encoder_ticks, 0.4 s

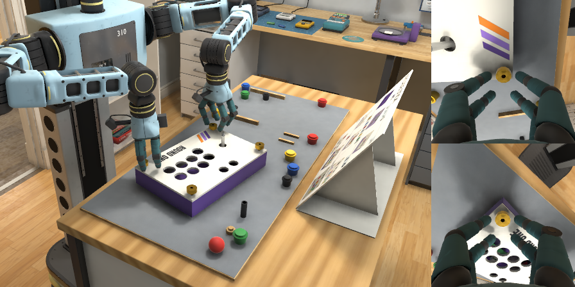R joints 101 49 -100 122 -87 80 116, 405 -132 83, 6 6 -100, -72 70 0, 36, tips 18 -27 131, 19 25 130, -19 21 130, -19 -21 130. L joints 105 43 -105 118 -84 86 -112, 404 142 82, 1 8 -100, -100 9 0, 37, tips 19 27 131, 19 -26 131, -19 -21 130, -19 21 130. Torso joints 657. Base. Camera 1082 -743 679, -52 68 -52, 78 63 3
3201,2604,906,3431,1062,2961,3372,36,18,-27,131,19,25,130,-19,21,130,-19,-21,130,3244,2538,857,3389,1090,3022,772,37,19,27,131,19,-26,131,-19,-21,130,-19,21,130,657,0,0,2048

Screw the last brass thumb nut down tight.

3222,2594,943,3388,1103,3008,3118,34,19,-25,131,19,25,131,-19,25,131,-19,-25,131,3273,2529,881,3349,1131,3050,962,34,19,26,131,19,-25,131,-19,-25,131,-19,25,131,657,0,0,2048
